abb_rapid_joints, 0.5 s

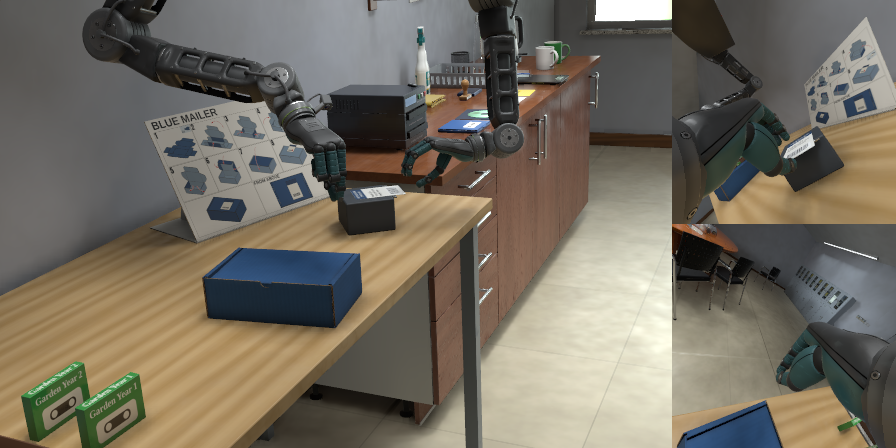R joints -28 34 -28 120 -32 -44 63, 356 -199 225, 26 0 -97, 97 0 26, 0, tips 14 41 123, 18 52 126, 6 44 68, -10 41 60. L joints -23 41 -43 68 126 -78 -157, -14 197 104, -22 -69 -69, 22 66 -72, 31, tips 15 -24 125, 21 -70 126, 4 -70 126, -13 -70 122. Torso joints 668. Base. Camera 1635 -864 644, -84 44 -31, 48 88 -7
T_ROB_R: MoveAbsJ [-27.7,34.3,-27.5,119.8,-31.7,-43.6,62.5], vmax, fine, tool0;
T_ROB_R: g_MoveTo 0.0;
T_ROB_R: Set_thumb [14.3,41.0,123.5];
T_ROB_R: Set_index [17.7,52.3,125.7];
T_ROB_R: Set_middle [6.3,43.6,68.3];
T_ROB_R: Set_ring [-9.8,41.1,60.3];
T_ROB_L: MoveAbsJ [-23.5,41.4,-42.7,67.6,125.9,-77.8,-156.7], vmax, fine, tool0;
T_ROB_L: g_MoveTo 30.9;
T_ROB_L: Set_thumb [15.4,-23.9,124.6];
T_ROB_L: Set_index [21.1,-69.9,125.9];
T_ROB_L: Set_middle [3.9,-69.7,125.5];
T_ROB_L: Set_ring [-12.5,-70.0,121.9];
Set_torso [668.4];
Set_base [0.0,0.0,0.0];

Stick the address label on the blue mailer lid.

T_ROB_R: MoveAbsJ [-27.7,34.3,-27.5,119.8,-31.7,-43.5,62.5], vmax, fine, tool0;
T_ROB_R: Set_thumb [15.0,44.8,122.4];
T_ROB_R: Set_index [17.3,49.3,124.7];
T_ROB_R: Set_middle [6.3,43.6,68.4];
T_ROB_R: Set_ring [-9.9,41.1,60.4];
T_ROB_L: MoveAbsJ [-21.2,34.5,-44.3,60.9,122.5,-76.8,-158.3], vmax, fine, tool0;
